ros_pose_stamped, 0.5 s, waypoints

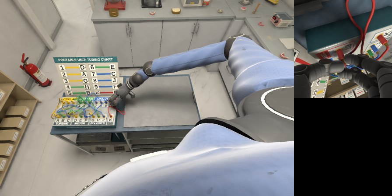R 657 -17 88, 12 77 -63, -80 45 40, 0, tips 0 -9 156, 15 11 160, -15 -1 158. Base. Head -25 58. Camera 117 -36 905, 47 -22 -85, -43 -90 0
pose: {position: {x: 0.6565, y: -0.0167, z: 0.0884}, orientation: {x: -0.384, y: 0.817, z: 0.356, w: 0.243}}
gripper: {position: 0.0000}
thumb: {thumb_x: 0.0000, thumb_y: -0.0088, thumb_z: 0.1562}
index: {index_x: 0.0152, index_y: 0.0106, index_z: 0.1605}
middle: {middle_x: -0.0152, middle_y: -0.0009, middle_z: 0.1576}
base: {forward: 0.0000, left: 0.0000, turn_left: 0.000}
head: {pan: -0.441, tilt: 1.017}

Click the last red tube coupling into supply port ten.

pose: {position: {x: 0.6556, y: -0.0185, z: 0.0884}, orientation: {x: -0.384, y: 0.817, z: 0.354, w: 0.243}}
gripper: {position: 0.0182}
thumb: {thumb_x: 0.0000, thumb_y: -0.0242, thumb_z: 0.1592}
index: {index_x: 0.0152, index_y: 0.0224, index_z: 0.1604}
middle: {middle_x: -0.0152, middle_y: 0.0207, middle_z: 0.1602}
base: {forward: 0.0001, left: 0.0000, turn_left: 0.000}
head: {pan: -0.439, tilt: 1.017}
